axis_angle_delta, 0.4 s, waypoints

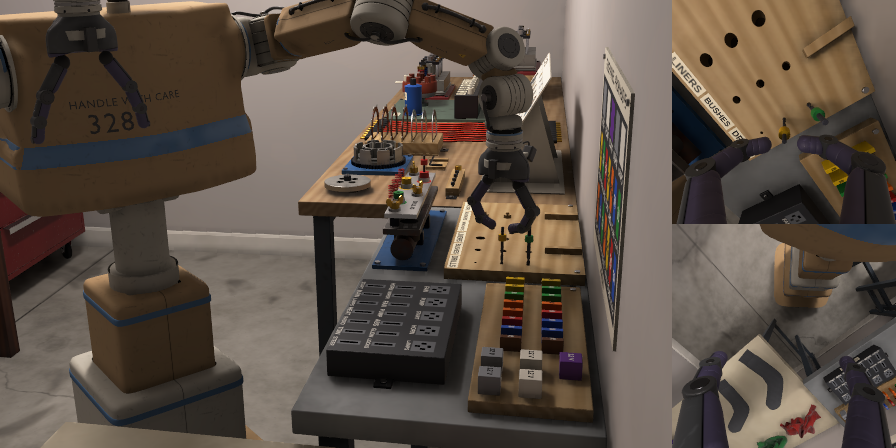R 278 -153 1175, 0 0 -100, 0 100 0, 126, tips 0 -74 146, 0 74 147. L 426 486 919, 0 0 -100, 98 21 0, 26, tips 0 22 130, 0 -21 130. Base. Camera 1426 -536 1403, -79 53 -31, 57 82 -3

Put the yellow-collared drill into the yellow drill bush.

right position: 0.0 0.0 0.0; rotation: 0.76 -0.17 0.63 0.1; thumb: 0.0 0.0 0.0; index: 0.0 0.0 0.0
left position: -0.1 0.0 -1.1; rotation: 0.34 -0.94 -0.10 0.1; gripper: 1.9; thumb: 0.0 -0.5 0.0; index: 0.0 0.5 0.0
base: 0.0 0.0 0.0
